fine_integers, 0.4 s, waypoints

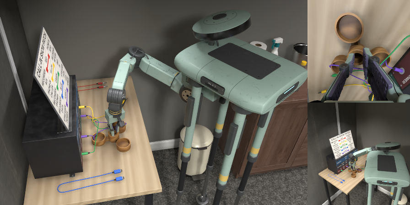R 371 410 92, 16 -3 -99, 20 98 1, 19. Base. Camera -558 1023 1154, 57 -54 -62, -67 -74 3
37099,41049,9203,2933,29663,-161,1888,0,0,0

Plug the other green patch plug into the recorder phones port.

42343,34874,9687,12561,27203,-1048,1889,3,-2,-1
